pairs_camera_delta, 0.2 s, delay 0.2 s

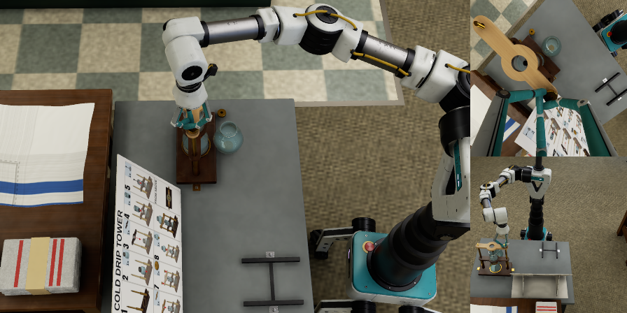R -111 -82 1487, -2 44 90, 32 85 -41, 22, tips 0 -11 196, -21 3 184, -8 -17 190. Camera 1614, 3 -44 -90

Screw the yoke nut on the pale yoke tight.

position x=+2 y=+5 z=-4 rotation rx=-0.2 ry=-0.4 rz=-0.4 grip=+8 thumb thumb_x=+0 thumb_y=+27 thumb_z=-10 index index_x=+1 index_y=-14 index_z=+1 middle middle_x=+29 middle_y=+4 middle_z=-7
